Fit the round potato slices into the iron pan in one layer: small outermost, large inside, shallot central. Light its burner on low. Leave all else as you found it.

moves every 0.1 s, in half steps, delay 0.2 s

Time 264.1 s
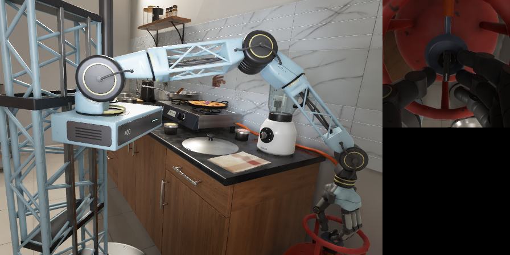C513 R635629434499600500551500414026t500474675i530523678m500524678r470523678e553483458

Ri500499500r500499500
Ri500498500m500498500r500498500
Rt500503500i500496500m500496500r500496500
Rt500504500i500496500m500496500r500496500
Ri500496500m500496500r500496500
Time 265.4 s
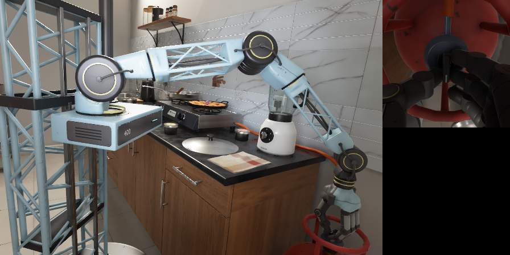C513 R635629434500600500551500414008t500484675i530514678m500514678r470513677e553483458

R499500498500498500500t500519491i500488496m500488496r500493498
R502500495500478500500t500517492i500489496
R505498491500456500500r500499500
R506500489500440500500t500515493m500489496
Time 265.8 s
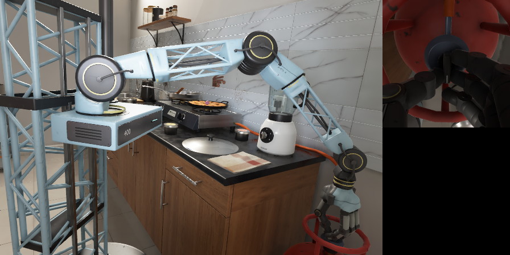C513 R635629435500600500552500415004t500487674i530514677m500514678r470504674e553483458

R508500489500434500500t500514494i500491497r500501501
R510500489501428502500t500513494m500491496r500502501
R513500490501426502500i500492497
R514500491501424502500t500512495m500492497r500502501
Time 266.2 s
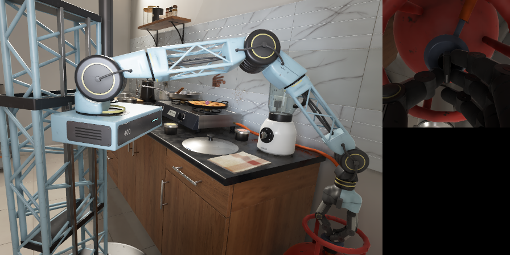C513 R636629433500600500582500442005t500486675i530513677m500514678r470504674e554482453

R514500491500422500500t500512495i500494498
R514500493500422500500
R515500495500422500500r500501500
R516500497500426500500t500511495m500493498
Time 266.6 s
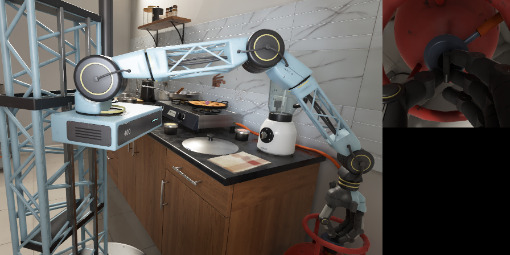C513 R639629433500600500600500491005t500485675i530513677m500514677r470506675e555483446

R514500498500428500500r500501500
R514500498500434500500
R513500499500440500500e502508481
R510500498500460500500e501506488
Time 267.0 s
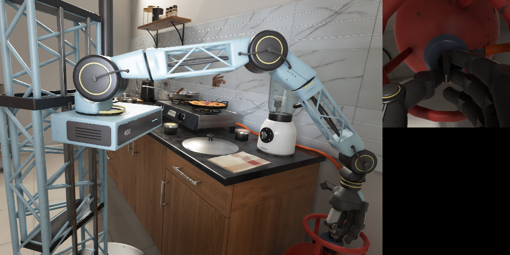C513 R641629433500600500592500540005t500485675i530513678m500514678r470506675e555484440

Re501504497
R507500497
R506500499499498498500t500514494i500490496
hold
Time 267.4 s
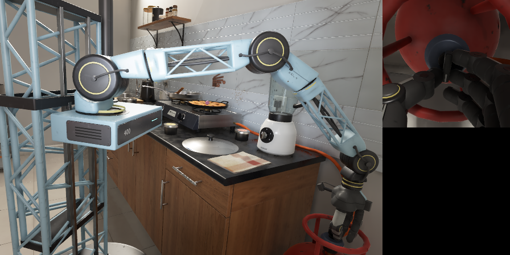C513 R641629433499600500580500559005t500485675i530515678m500513678r470507675e555484437

hold
R505500497500510500500t500508497i500495498m500497499
R505500496500520500500t500501500i500499500m500499500
R505498496499516498500t500499500i500501500m500501500
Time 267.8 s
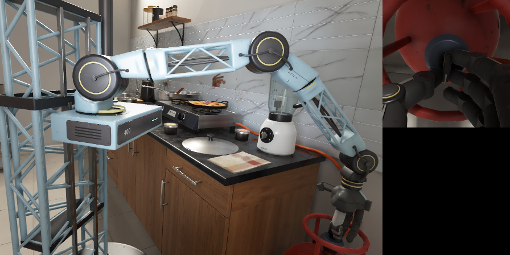C513 R641629433500600500581500559005t500484675i530515678m500513678r470507675e555484438

R503494496t500499500i500502500r500501500
R502484499t500499499m500501499r500502500
R501470502i500503500m500501499r500503500
R495440504t500496499i500505500m500505499r500505500
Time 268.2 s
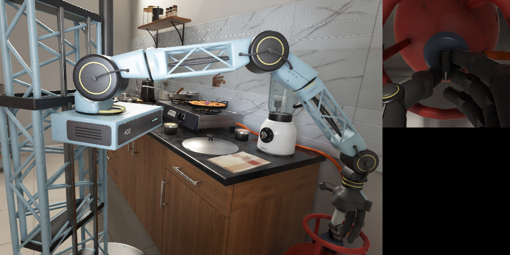C513 R642629433500600500586500552009t500482676i530515678m500514678r470507675e555484438

R487412506500502500500t500491500i500508500m500509500r500512501
R468388513500506500500t500492501i500507500m500509501r500513502e467398524
R450380521501512502500t500494501r500511502e454382533
R429382533501516502500r500507502
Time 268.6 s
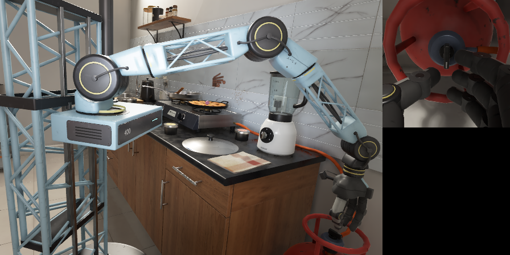C513 R640615433501600500586499551019t500478675i530521678m500520677r470515676e553475439

R416390537501520502500
R402404546499522503500
R395412554499524503500
R388420562499526503500
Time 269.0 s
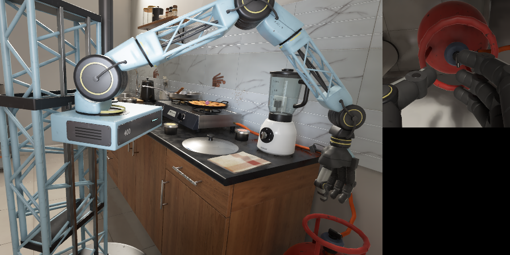C513 R626593440501600500591499541027t500474676i530524678m500524678r470524678e542450445

R385426565501528502500
R384432572501530502500
R387438580501530502500e406422555
R389440588506532499500e403426548
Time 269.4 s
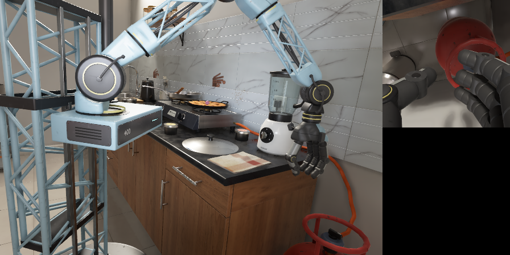C513 R604577452502600500597498524027t500474676i530524678m500524678r470524678e525428454

R391442593511532495500e398426528
R395444596516534492500e397428511
R402446601520534491500
R411448611522534490500
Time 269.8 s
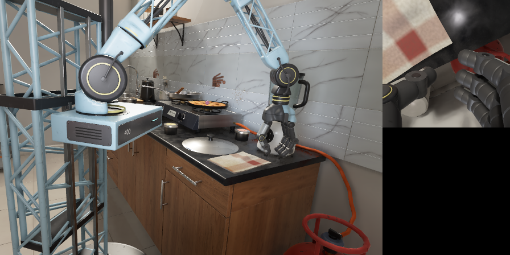C513 R582566469505600505600495502027t500474676i530524678m500524678r470524678e505412462

R415448615524534489500
R419452620525534488500
R425454622527534487500
R429458626527534487500
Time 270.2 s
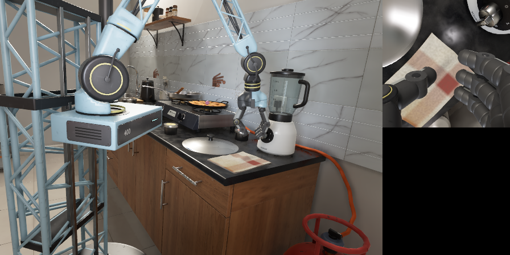C513 R564555491516597517596488477027t500474676i530524678m500524678r470524678e485400462

R431460630529532486500
R431462632529532486500
R432464629529530486500
R429468631530528488500
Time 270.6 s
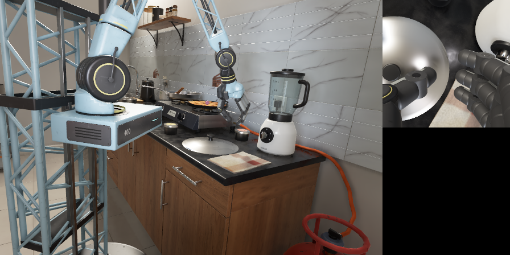C513 R550547517531591529587486452027t500474676i530524678m500524678r470524678e470394462

R423472629530528488500
R418476627527526487500
R409482627527524487500
R401492619525522488500
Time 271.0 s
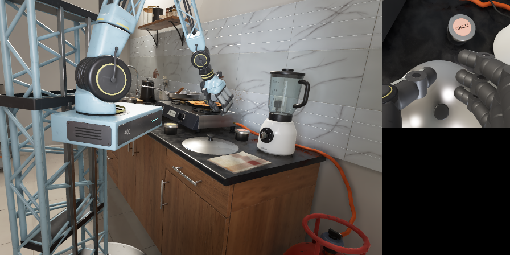C513 R539542539543582537575489435027t500474676i530524678m500524678r470524678e462392463

R395500611525522488500
R384512601521520488500
R378524593519518489500
R374534579517514490500
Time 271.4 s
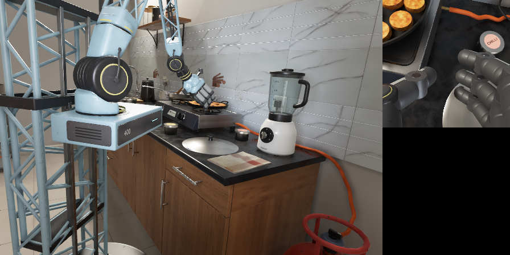C513 R517539565558570542561496421027t500474676i530524678m500524678r470524678e461394473

R371540569517512490500
R372548562511508490500
R378554555506506489500
R399554548
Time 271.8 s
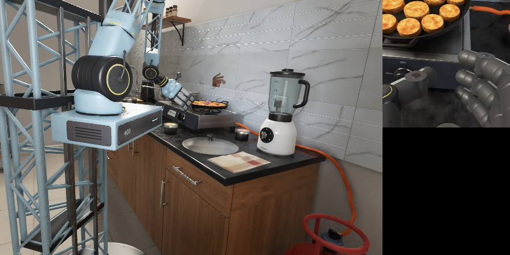C513 R493546580567561542553501415027t500474676i530524678m500524678r470524678e460402493

R422554541
R458546533
R486538526
R501522515
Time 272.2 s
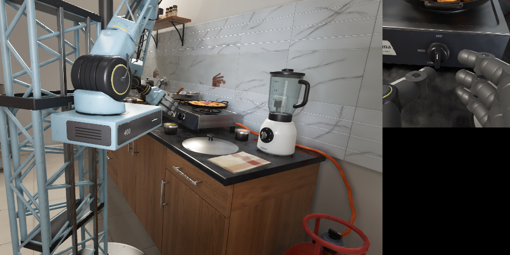C513 R474556590570557542551500414027t500474676i530524678m500524678r470524678e455415513

R503508505
hold
hold
hold
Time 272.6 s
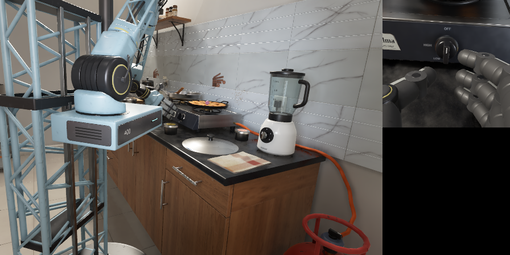C513 R473561593570557542551500414027t500474676i530524678m500524678r470524678e456420519

R511506506t500501500i500498500m500499500r500499500
R523514511t500504499i500499500m500498500r500498500
R534522517t500501500m500499500r500499500
R536524521t500503500i500499500m500499500r500498500
R530522517t500500501r500499500
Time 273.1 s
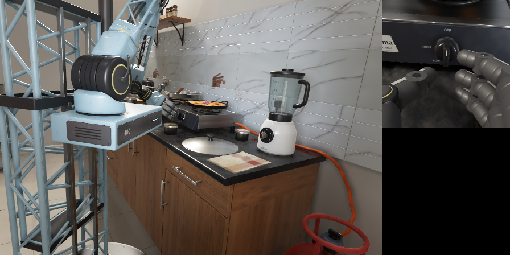C513 R476562595570558542551500414024t500475675i530523678m500523678r470523678e457421520

R521520512r500499500
R510508507t500499500r500501500
hold
R500500500
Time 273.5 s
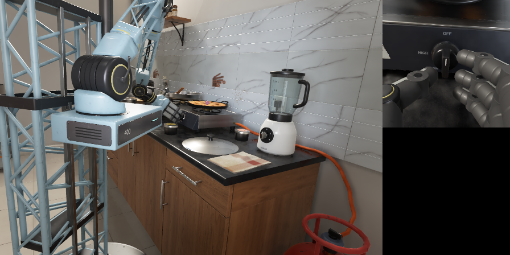C513 R482567598570558542551500414024t500476676i530523678m500523678r470522678e460425523

hold
R500500500
Rt500503500i500497500m500497500r500496500
Rt500505500i500496500m500495500r500495500
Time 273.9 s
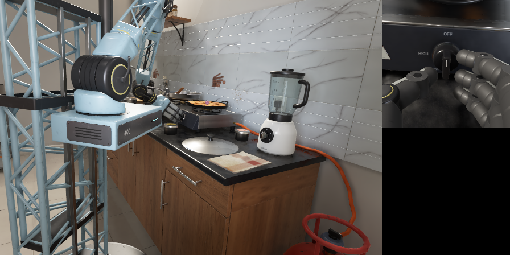C513 R482567598570558542551500414024t500475676i530522678m500523678r470523678e461425524

Ri500496500r500495500
Rt500505500i500496500m500495500r500495500
Rt500505500i500501500m500495500r500495500
Rt500505500m500495500r500495500
Rt500502499i500498499m500499499r500499499
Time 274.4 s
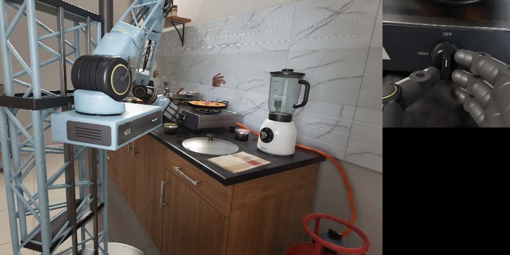C513 R482567598570558542551500414015t500480676i530520678m500518678r470518678e461425523

Rt500504498i500496499m500499499r500499499
R501500497493494494500t500506498i500493499m500497499r500497499
R502500495478482486500t500507498
R504500494463470478500t500508497
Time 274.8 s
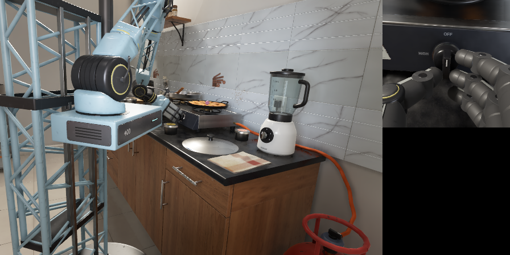C513 R482567598570558542551500414009t500483676i530520678m500515677r470514677e461425523

R506498493457464474500i500492497r500498499
R506498493454462473500t500510496i500491497m500498499
R507498492451460472500i500490497r500498499
R509496491451460470500t500511496m500497499
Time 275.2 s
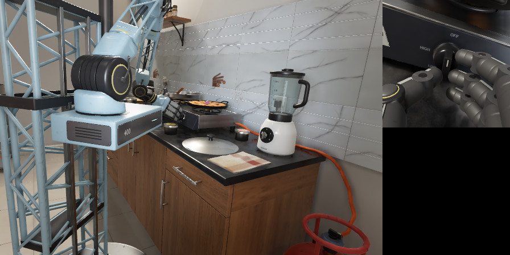C513 R482566597570557542563476427007t500483676i530521679m500513677r470511677e458424523

R510496493448458469500t500512495i500489496
R510494493447456467500t500513495m500497499r500498499
R511494495445456468500i500488496
R509494496444456466500t500514494m500496499e475488494
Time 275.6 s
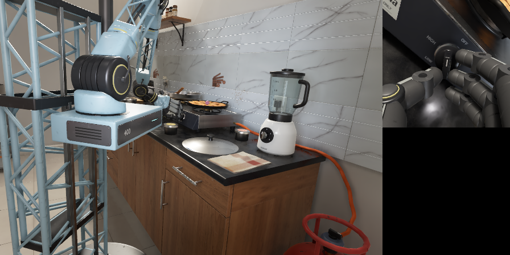C513 R483566596570557542571443459007t500483676i530521679m500513677r470510676e455422522

R510492498444456466500
R510492498444454466500t500515493i500486495m500495498r500498499
R511490499443454467500
R509490500442454465500
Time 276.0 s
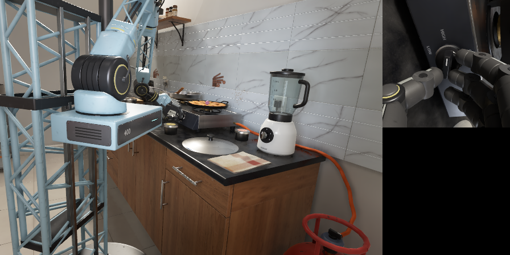C513 R484564596570557542561421506006t500483675i530521679m500513677r470508675e451420521

R510490502444456465500t500516493i500485494m500494498r500498500
R508490503446456466500
R509490505447456467500t500517493i500484494m500492497
R508490507448458469500i500492498m500490497r500498500
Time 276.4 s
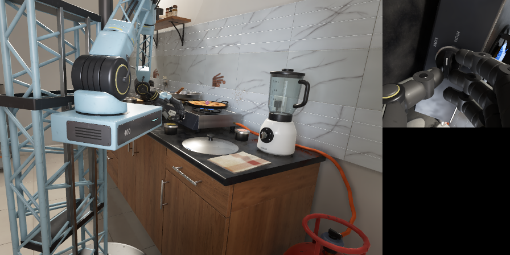C513 R485563597570557542532422553006t500484675i530521679m500513677r470506675e447419521

R508490507450460468500t500517492m500488496r500498499
R506492508451460470500t500518492i500493498r500498499
R506492508453462471500i500492497m500486495r500498499e508500498
R504494509456464472500e515500499
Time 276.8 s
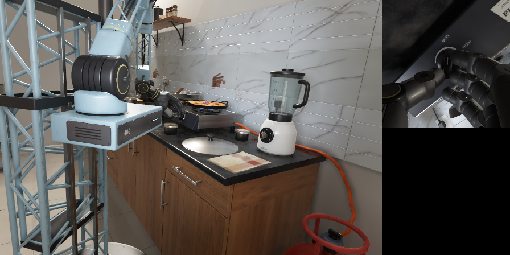C513 R485562597570557542497443582005t500486674i530514677m500514677r470504675e443418520

R504494509459466473500t500515493i500493497m500487495r500500501
R503494507466472480500t500514494
R503496507t500513494m500488496r500501501
R505496506494496496500t500514494m500490496r500501500
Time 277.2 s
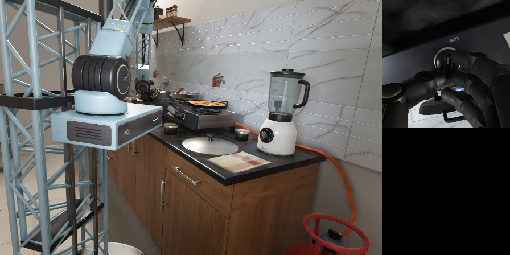C513 R485561599570557542467474591005t500487674i530516678m500515678r470503674e444418520

R504498505t500514494
R504498505r500501500
R504498505502500499500t500511496i500492498m500493498
R504498503509506505500t500504499i500497499m500498499
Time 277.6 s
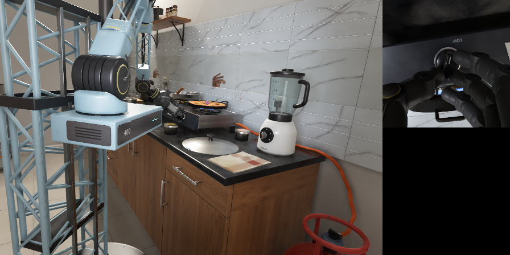C513 R485561599570558542461483590005t500485675i530518678m500514677r470504675e443418520

R505498502516512510500t500499500i500501500m500501500
R505498502513510509500
R503498501506506504500t500499500i500502500m500501500r500501500
R499498498502502499500t500499499i500502500m500501500r500502500
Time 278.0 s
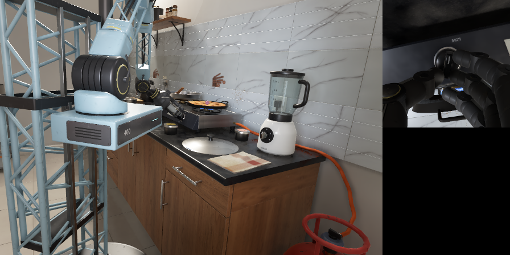C513 R485561599570558542465476591007t500484675i530517678m500515678r470505675e444418520

R494494496t500497499i500504500m500503500r500504500
R479482488t500493499i500507500m500507500r500511501e504486485
R461468478t500489500i500510500m500510500r500517502e515478471
R444454466t500487501i500511500m500512500r500519503e527470459
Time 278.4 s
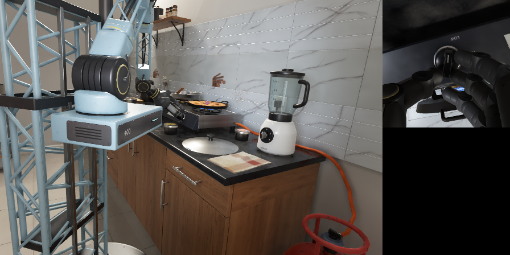C513 R485560599570557542467474591010t500482675i530520678m500516678r470506675e444418519

R435446460m500509500r500516502e531466452
R435446460i500504500e514466454
R444454466i500501500e504472461
R460466477t500498500i500499500e505482473
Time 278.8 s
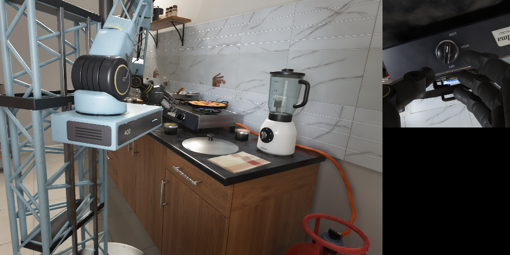C513 R475552593570557542467473591034t500471675i530531678m500528678r470525677e448412512

R475480485e510490484
R490490493e506496493
Ri500499500e502498499
hold
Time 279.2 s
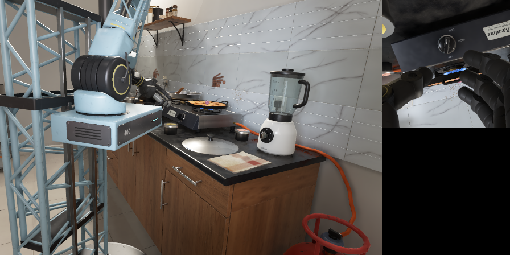C513 R467545587570557542467474591039t500468676i530531678m500530678r470530678e450408506

hold
hold
hold
hold
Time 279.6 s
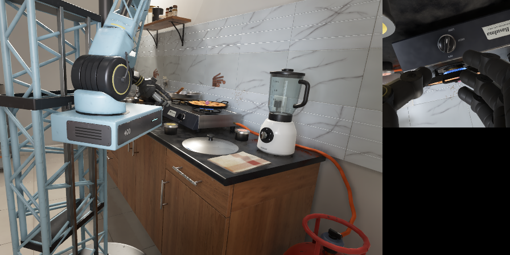C513 R466545587570557542467474591039t500467676i530531678m500530678r470530678e450408506

hold
hold
hold
hold
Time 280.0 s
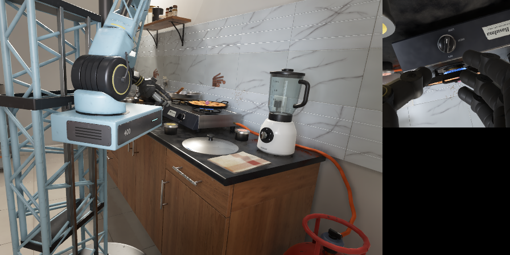C513 R466545587570557542467474591039t500467676i530531678m500530678r470530678e450408506

hold
hold
hold
hold
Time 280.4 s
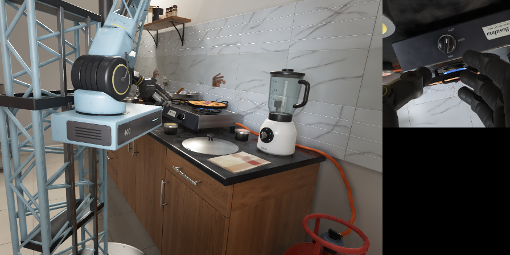C513 R466545587570557542467474591039t500467676i530531678m500530678r470530678e450408506

done
